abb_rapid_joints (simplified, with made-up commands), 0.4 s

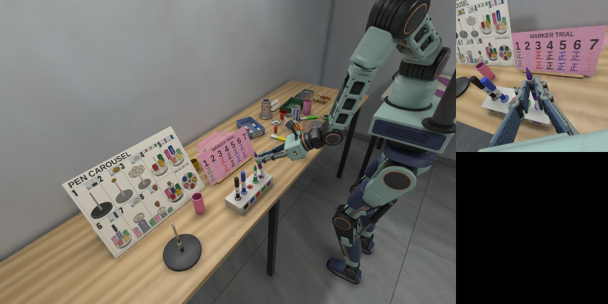R joints -79 54 -14 124 43 -48 7, 392 428 901, 78 34 -53, 41 -91 0, 13. Torso joints 432. Base. Camera -34 1035 1491, 57 -57 -60, -74 -66 -8
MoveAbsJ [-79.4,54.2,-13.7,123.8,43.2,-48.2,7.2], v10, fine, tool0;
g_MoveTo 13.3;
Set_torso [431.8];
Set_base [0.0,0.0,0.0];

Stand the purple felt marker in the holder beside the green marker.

MoveAbsJ [-78.6,55.3,-13.8,122.2,42.6,-47.8,7.2], v30, fine, tool0;
g_MoveTo 0.5;
